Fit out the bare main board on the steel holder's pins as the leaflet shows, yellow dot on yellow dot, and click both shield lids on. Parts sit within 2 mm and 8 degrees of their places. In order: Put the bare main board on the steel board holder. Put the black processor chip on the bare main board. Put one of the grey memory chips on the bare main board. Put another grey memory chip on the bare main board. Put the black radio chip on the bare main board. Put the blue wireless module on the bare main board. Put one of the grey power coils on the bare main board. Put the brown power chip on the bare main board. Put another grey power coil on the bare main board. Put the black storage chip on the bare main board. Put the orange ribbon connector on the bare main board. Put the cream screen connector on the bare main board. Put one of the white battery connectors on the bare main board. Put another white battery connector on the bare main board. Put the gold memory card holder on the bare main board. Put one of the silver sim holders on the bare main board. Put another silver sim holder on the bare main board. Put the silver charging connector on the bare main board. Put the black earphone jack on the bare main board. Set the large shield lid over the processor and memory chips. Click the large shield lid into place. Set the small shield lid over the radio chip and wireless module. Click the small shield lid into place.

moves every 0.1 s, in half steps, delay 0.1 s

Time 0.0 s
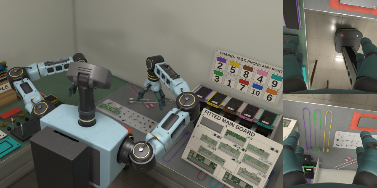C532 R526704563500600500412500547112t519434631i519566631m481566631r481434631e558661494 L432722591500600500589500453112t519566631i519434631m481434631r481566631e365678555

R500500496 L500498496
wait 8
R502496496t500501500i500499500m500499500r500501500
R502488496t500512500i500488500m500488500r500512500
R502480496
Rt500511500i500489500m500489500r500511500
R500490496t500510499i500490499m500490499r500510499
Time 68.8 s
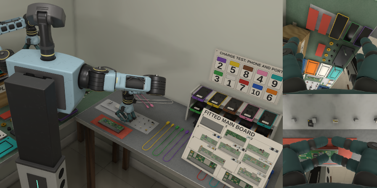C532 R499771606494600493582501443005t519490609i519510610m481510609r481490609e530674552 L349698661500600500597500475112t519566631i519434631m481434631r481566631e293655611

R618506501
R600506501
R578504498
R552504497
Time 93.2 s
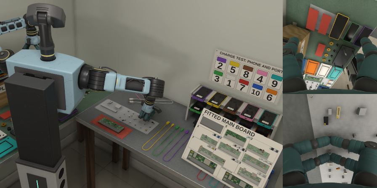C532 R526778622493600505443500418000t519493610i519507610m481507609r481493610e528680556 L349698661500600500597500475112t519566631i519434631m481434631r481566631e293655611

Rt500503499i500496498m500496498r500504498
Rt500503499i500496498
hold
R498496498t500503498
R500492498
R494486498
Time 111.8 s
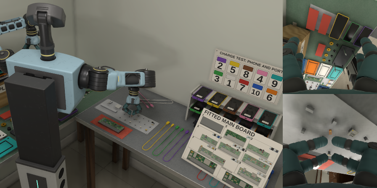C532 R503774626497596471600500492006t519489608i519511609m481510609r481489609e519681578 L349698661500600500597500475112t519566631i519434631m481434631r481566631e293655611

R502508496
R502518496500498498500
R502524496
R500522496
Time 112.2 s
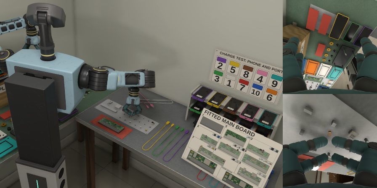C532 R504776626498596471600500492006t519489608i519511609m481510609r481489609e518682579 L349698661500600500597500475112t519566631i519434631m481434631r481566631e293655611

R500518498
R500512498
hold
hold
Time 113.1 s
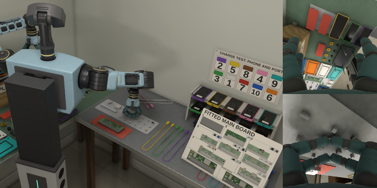C532 R504779626498596471600499493000t519493608i519507609m481507609r481493609e517683580 L349698661500600500597500475112t519566631i519434631m481434631r481566631e293655611

R500500498500494500500t500500501m500499499
R500500498500484500500t500501500m500499499
R500498498500476500500
R500498498500470500500
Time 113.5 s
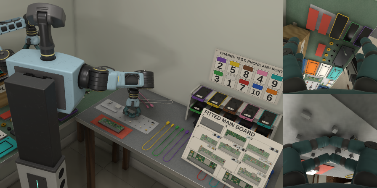C532 R504779626500596471600500500000t519493609i519507609m481507609r481493609e517683580 L349698661500600500597500475112t519566631i519434631m481434631r481566631e293655611

R500500498500468500500e496492510
R500500498500468500500m500498499
R500498500500468500500
R502498498500468500500
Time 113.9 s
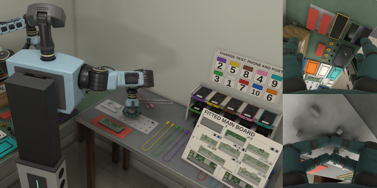C532 R504779626506596471598500518000t519493609i519507609m481506609r481493609e517682581 L349698661500600500597500475112t519566631i519434631m481434631r481566631e293655611

R502498498500474500500
R502500498i500498499r500502499
R500500498i500499499m500499499r500501499
R500500498500498500500t500499499i500500499m500501499r500500499
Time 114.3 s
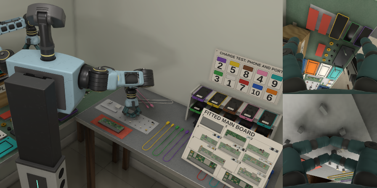C532 R504779626509596472596500529000t519493609i519507609m481506609r481493609e517682581 L349698661500600500597500475112t519566631i519434631m481434631r481566631e293655611

Rt500498500i500502500m500503500r500498500
Rt500497500i500503500m500503500r500497500
Rr500498500
hold
hold
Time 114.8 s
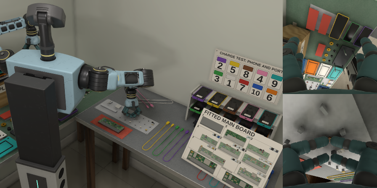C532 R504779626509596472596500530003t519490609i519509609m481509609r481491609e517682581 L349698661500600500597500475112t519566631i519434631m481434631r481566631e293655611

hold
R500494498
R500488498t500498500i500502500m500502500r500498500
R500482498502502500500
R500480498502508500500
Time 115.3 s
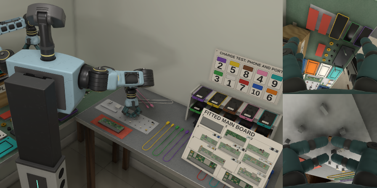C532 R504778626509596472596500530005t519489609i519510609m481510609r481490609e517681581 L349698661500600500597500475112t519566631i519434631m481434631r481566631e293655611

R498484496502518502500
R496490496504528502500
R494496496504536502500
R494498496506542500500
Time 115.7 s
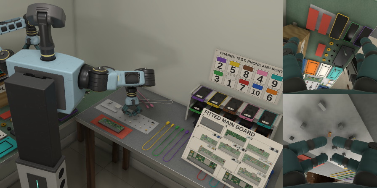C532 R504776626505596473598500519007t519488609i519511609m481511609r481489609e519680579 L349698661500600500597500475112t519566631i519434631m481434631r481566631e293655611

R492496498506544500500
R492496498506546500500
R492496498506546500500
R492498496506546500500
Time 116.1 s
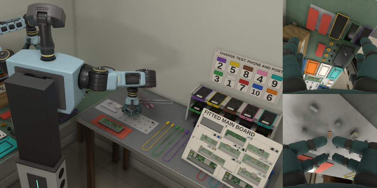C532 R502775626499597476600500493007t519488609i519511609m481511609r481489609e520680577 L349698661500600500597500475112t519566631i519434631m481434631r481566631e293655611

R494498498506546498500
R494498498506546498500
R494496500506546498500
R494496500506546498500
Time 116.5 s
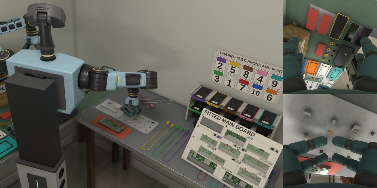C532 R501775626494598480594499467007t519488609i519511609m481511609r481489609e522680574 L349698661500600500597500475112t519566631i519434631m481434631r481566631e293655611

R494498500506546498500
R494498500506546498500
R494498502506546496500
R494498502506546496500
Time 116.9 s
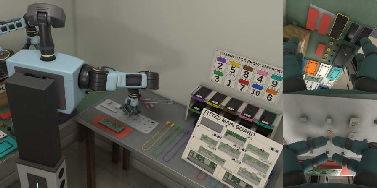C532 R500775626490598486582500442007t519488609i519511609m481511609r481489609e523680571 L349698661500600500597500475112t519566631i519434631m481434631r481566631e293655611

R494498502506546496500e504494494
R494500502504546496500
R494498502504546496500
R496500504504546496500
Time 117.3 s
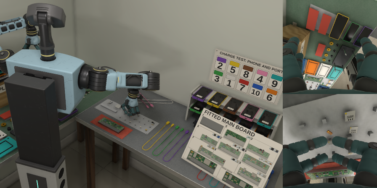C532 R499775627490599491563500423007t519488609i519511609m481511609r481489609e524679570 L349698661500600500597500475112t519566631i519434631m481434631r481566631e293655611

R496498504504544496500
R496500504502542496500
R496500502502536496500
R498500502502530496500
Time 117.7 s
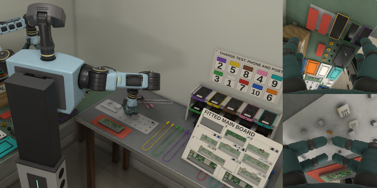C532 R498775628490599496542500409007t519488609i519511609m481511609r481489609e524679569 L349698661500600500597500475112t519566631i519434631m481434631r481566631e293655611

R498500500502520496500
R500498500500514498500
hold
hold
